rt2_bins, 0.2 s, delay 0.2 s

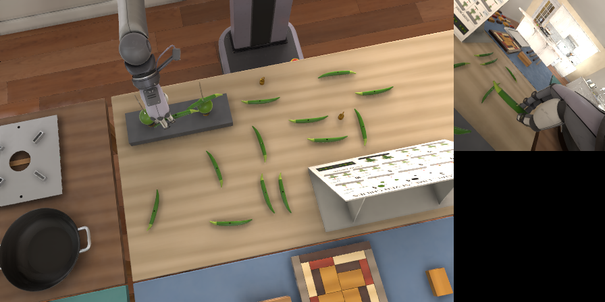R 574 -417 201, 5 7 -100, 100 5 6, 6, tips 13 29 104, 21 46 106, 5 48 105, -9 36 47. Base. Camera 984 -310 1109, -31 3 -95, 19 98 -3

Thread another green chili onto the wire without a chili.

0 119 115 136 128 128 133 255 128 128 128 128 128 128 128 128 128 128 128 128 128 128 128
